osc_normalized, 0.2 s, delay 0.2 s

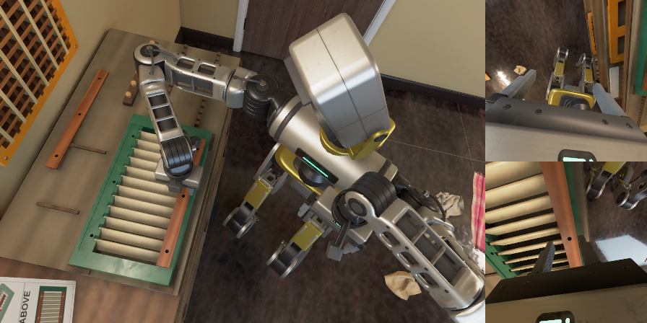R 318 -247 106, 0 0 -100, -50 87 0, 46. L 216 103 285, 0 0 -100, 0 -100 0, 110. Base. Camera 527 28 950, -41 -22 -89, -65 75 12

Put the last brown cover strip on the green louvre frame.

[-0.017, -0.283, 0.013, 0.002, -0.003, 0.000, 0.11, 0.000, 0.000, 0.000, 0.000, 0.000, 0.000, -1.00, 0.000, 0.000, 0.000]
